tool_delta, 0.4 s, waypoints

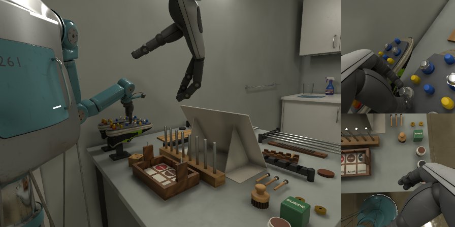R -20 -8 394, -69 65 32, 71 70 10, 96, tips 15 -12 123, 21 106 124, 4 106 125. L -241 230 1079, 0 100 0, 29 0 -96, 12, tips 16 -28 124, 16 -65 125, 7 -43 74. Base. Camera 416, -1 18 98, 100 4 0

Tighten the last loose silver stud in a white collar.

R500500500t500500500i500500500 L500500500500500500492t499494500i500504500m500500500 B500500500
